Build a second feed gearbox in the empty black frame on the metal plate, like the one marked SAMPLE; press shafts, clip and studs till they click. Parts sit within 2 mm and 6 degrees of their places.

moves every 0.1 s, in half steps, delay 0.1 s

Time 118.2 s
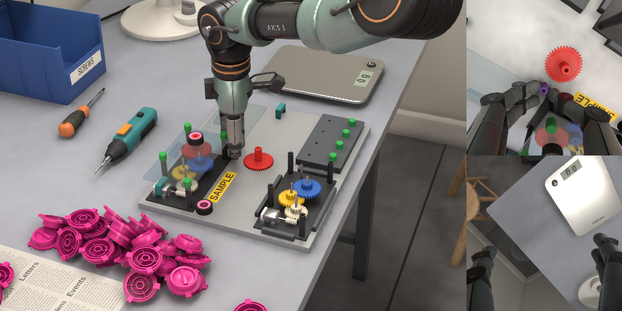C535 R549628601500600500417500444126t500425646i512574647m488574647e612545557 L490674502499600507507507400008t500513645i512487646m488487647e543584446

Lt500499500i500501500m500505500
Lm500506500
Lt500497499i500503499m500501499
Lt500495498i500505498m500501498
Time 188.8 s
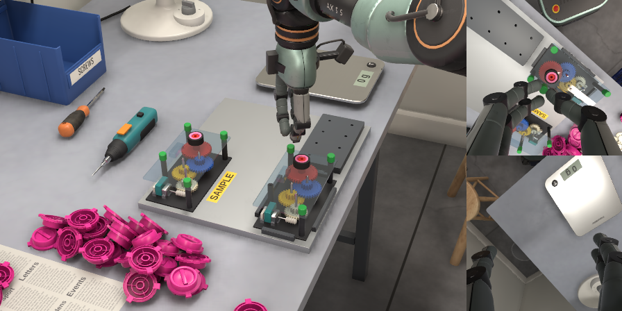C535 R550628601500600500417500444126t500425646i512574647m488574647e611545557 L512652481499600501522501402002t500511645i512488647m488494646e552578414

L450522425500474500500
L470538453500482500500
L487542480
L500528497
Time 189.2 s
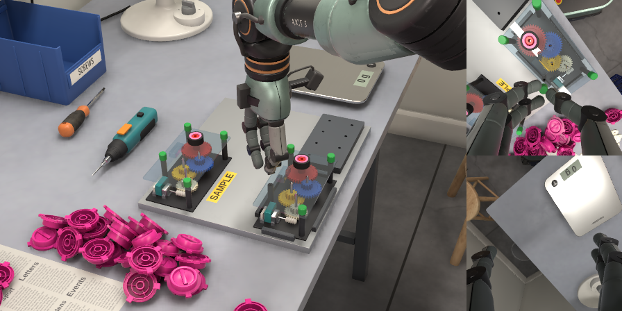C535 R549628601500600500417500444126t500425646i512574647m488574647e612545557 L503658468499600501537501407002t500511645i512488647m488494646e541568404

L503510500
hold
hold
hold
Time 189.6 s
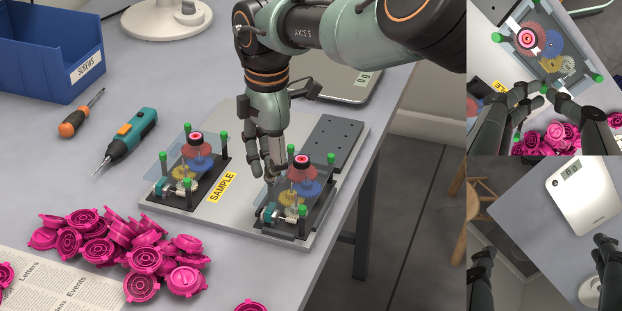C535 R550628601500600500417500444126t500425646i512574647m488574647e612545557 L503661468499600500537501407002t500511645i512488647m488494646e543570406

L504500499502500503500
L504502499505500506500
L504506499
L504508499
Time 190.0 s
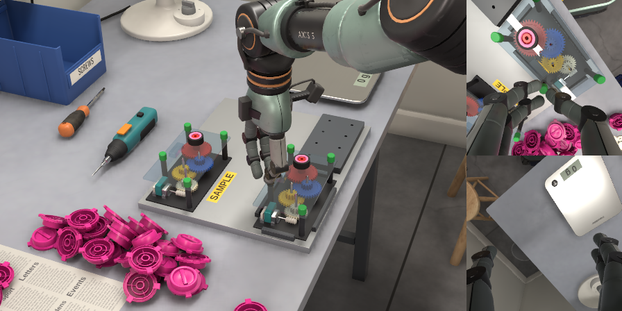C535 R549628601500600500417500444126t500425646i512574647m488574647e611545557 L503661468496600502537504407002t500511645i512488647m488494646e544570405

L504510499
L502508499
hold
hold
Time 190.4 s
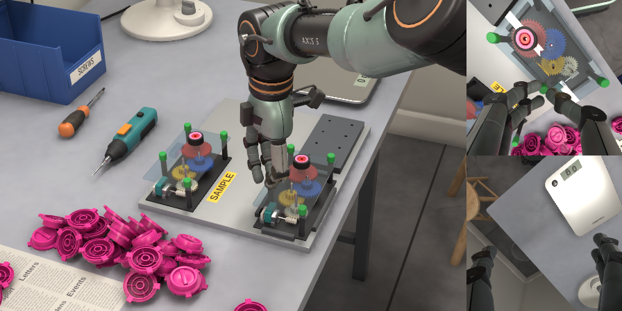C535 R550628601500600500417500444126t500425646i512574647m488574647e612545557 L503664468496600502537504407002t500510645i512488647m488494646e545571406

hold
Lt500499500i500503499
Lt500499500i500501500
Lt500502500i500498500m500498500
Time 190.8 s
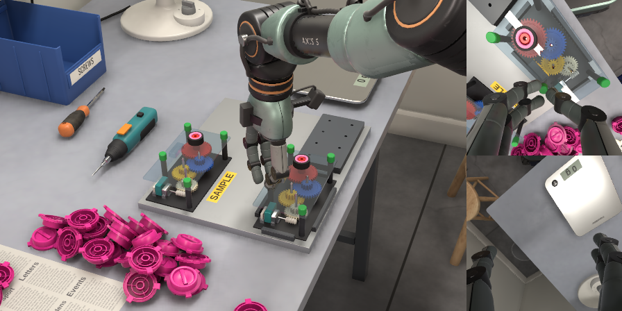C535 R550628601500600500417500444126t500425646i512574647m488574647e612545557 L503664468496600502537504407003t500511646i512488647m488494646e545571406

Lt500503500i500497500m500497500
Lt500504500i500496500m500495500
hold
Li500499500m500496501
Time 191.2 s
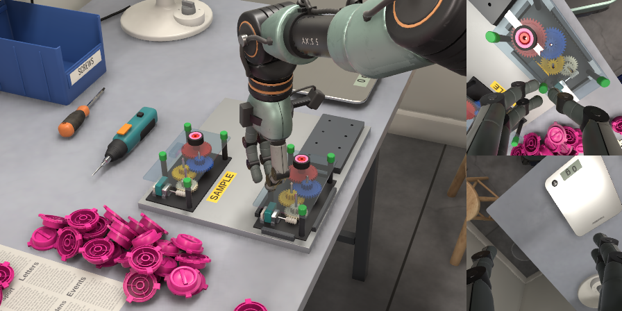C535 R550628601500600500417500444126t500425646i512574647m488574647e612545557 L503664468496600502537504407010t500514646i512485648m488490646e545571406

Lm500497501
L504486502i500501499
L504468505i500502499m500498500
L501468512500500497500
L501486524501500494500
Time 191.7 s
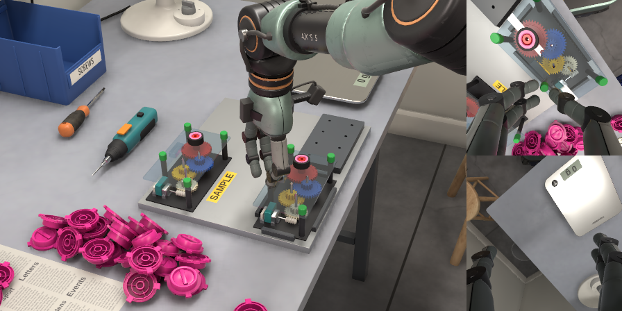C535 R550628601500600500417500444126t500425646i512574647m488574647e612545557 L503661468496600502537504407012t500515646i512485647m488487646e544570405

L497504527
L500512517
L502514503
L504514495
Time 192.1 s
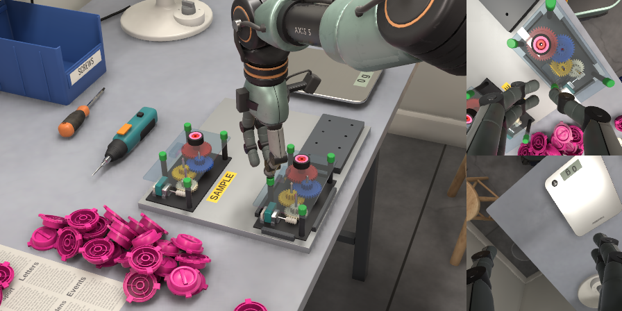C535 R549628601500600500417500444126t500425646i512574647m488574647e612545557 L503661473499600503537503407012t500515646i512485647m488486646e544572409

L505516494t500501500
L504514495t500503501
hold
Lt500506503
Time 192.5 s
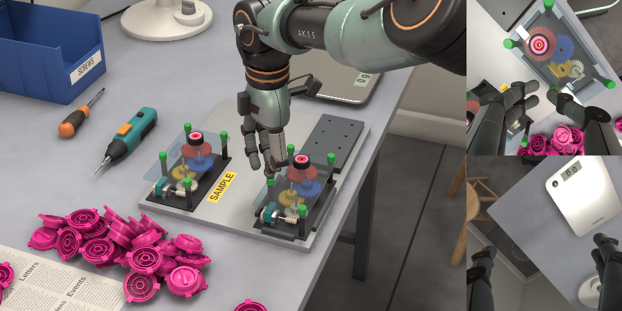C535 R550628601500600500417500444126t500425646i512574647m488574647e611545557 L503662472498600502537503407009t500512643i512485647m488486646e545573409

hold
L501502502t500517503i500491500m500491500
L499486506t500525503i500487500m500486500
L508466514t500526502i500488500
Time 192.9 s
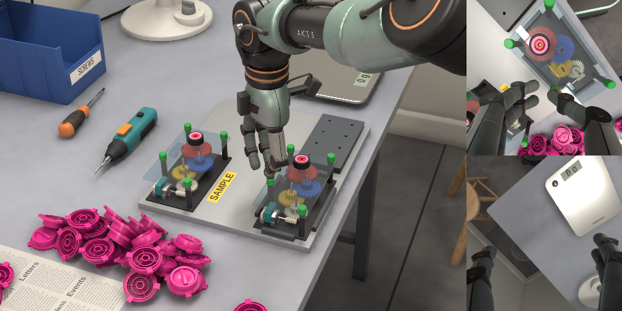C535 R550628601500600500417500444126t500425646i512574647m488574647e611545557 L503661473498600502537503407013t500514644i512484647m488484646e545573410

L522444526500500500500t500514500
L543440541t500498499
L560448547497500500500t500492500
L571460552t500493500
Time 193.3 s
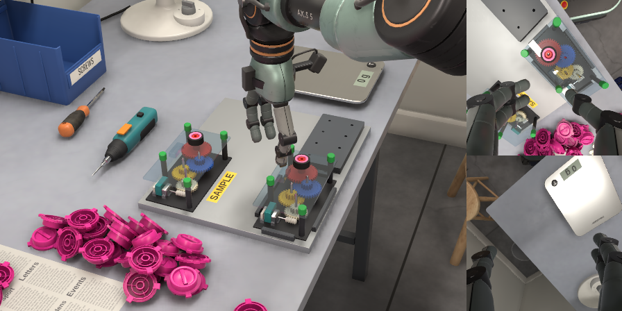C535 R549628601500600500417500444126t500425646i512574647m488574647e611545557 L506653477499600502537503407047t500537646i512473647m488472646e544572409

L573470551497500500500t500496500
L562478543
L548484531499500498500
L532488519
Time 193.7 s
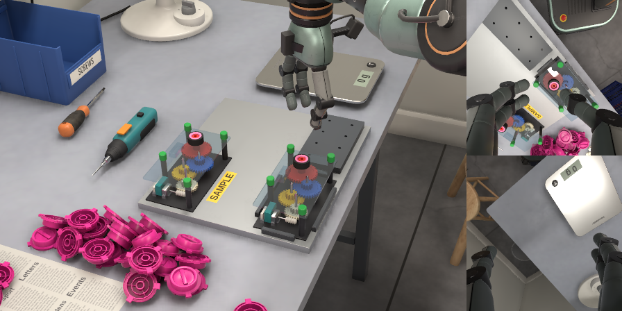C535 R550628601500600500417500444126t500425646i512574647m488574647e612545557 L520646488499600501537501407040t500530646i512472647m488472646e557581416

L517494510
hold
hold
hold
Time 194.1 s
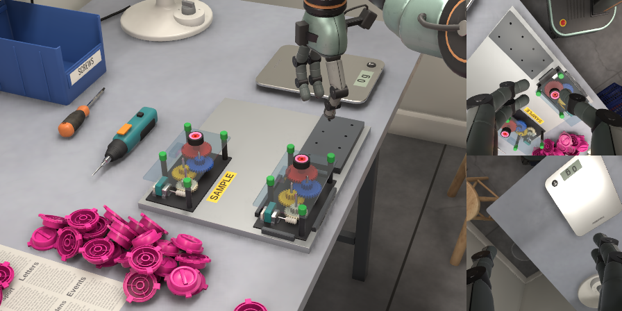C535 R550628601500600500417500444126t500425646i512574647m488574647e611545557 L524645490499600500537501407040t500529646i512472647m488472646e561583419

hold
hold
hold
hold
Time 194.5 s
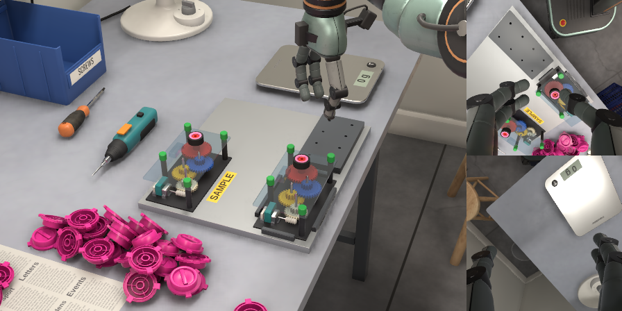C535 R550628601500600500417500444126t500425646i512574647m488574647e611545557 L524645490500600500537501407040t500529646i512472647m488472646e561583419

hold
hold
hold
hold
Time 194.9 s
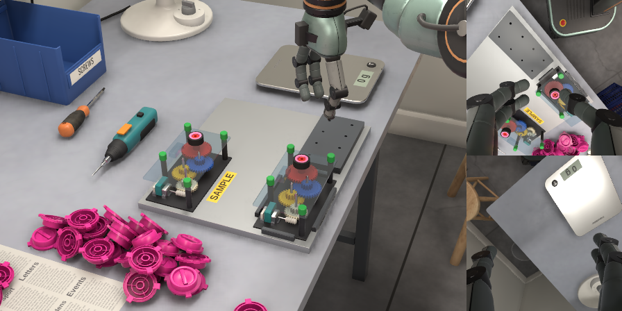C535 R550628601500600500417500444126t500425646i512574647m488574647e611545557 L524645490500600500537501407040t500529646i512472647m488472646e561583419

done
